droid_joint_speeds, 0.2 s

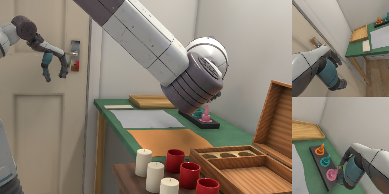R joints 42 39 -37 96 30 -67 32, 752 -262 899, 3 -1 -100, 100 5 3, 6, tips 24 39 133, 26 75 136, 9 56 78. L joints -13 25 10 141 16 -74 18, 428 327 930, 14 2 -99, -99 -8 -14, 58, tips 22 -19 153, 30 -97 155, 6 -97 155. Torso joints 557. Base. Camera -432 -942 1198, 74 64 -22, 66 -74 8

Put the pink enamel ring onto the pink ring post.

[-0.04, 0.00, 0.00, -0.03, -0.01, 0.08, -0.02, 1.00, 0.000, 0.000, 0.000, 0.000, 0.000, 0.000, 0.000, 0.000, 0.000, 0.00, 0.00, 0.00, 0.00, 0.00, 0.00, 0.00, 0.51, 0.000, 0.000, 0.000, 0.000, 0.000, 0.000, 0.000, 0.000, 0.000, 0.000, 0.000, 0.000, 0.00]
